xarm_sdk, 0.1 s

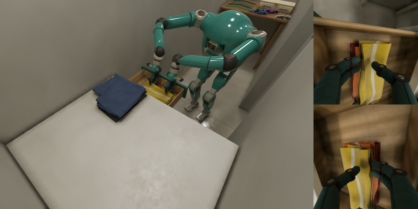R 661 -132 758, 35 9 -93, -90 -24 -36, 25, tips 0 -22 145, 12 21 147, -12 20 147. L 627 13 758, 34 8 -94, 91 23 35, 25, tips 0 22 145, 12 -20 147, -12 -20 147. Base. Camera 1181 544 1490, -42 -50 -76, -78 63 2
right.set_servo_cartesian([661.2, -132.2, 758.2, -158.7, -0.1, -75.3])
right.set_gripper_position(167)
right.move_thumb(0.0, -21.6, 145.4)
right.move_index(11.5, 20.6, 146.8)
right.move_middle(-11.5, 19.9, 146.8)
left.set_servo_cartesian([626.6, 12.8, 758.4, 159.4, 0.2, 104.3])
left.set_gripper_position(166)
left.move_thumb(0.0, 21.6, 145.2)
left.move_index(11.5, -20.0, 146.9)
left.move_middle(-11.5, -20.2, 146.6)
base.move(0.0, 0.0, 0.0)

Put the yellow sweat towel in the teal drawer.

right.set_servo_cartesian([660.1, -133.1, 770.2, -159.2, 0.1, -75.3])
right.set_gripper_position(164)
right.move_thumb(0.0, -22.3, 145.7)
right.move_index(11.5, 20.6, 147.1)
right.move_middle(-11.5, 19.8, 146.8)
left.set_servo_cartesian([625.4, 12.8, 769.3, 160.5, 0.3, 103.8])
left.set_gripper_position(164)
left.move_thumb(0.0, 21.5, 145.2)
left.move_index(11.5, -19.9, 146.9)
left.move_middle(-11.5, -19.8, 146.5)
base.move(0.2, -0.1, 0.0)
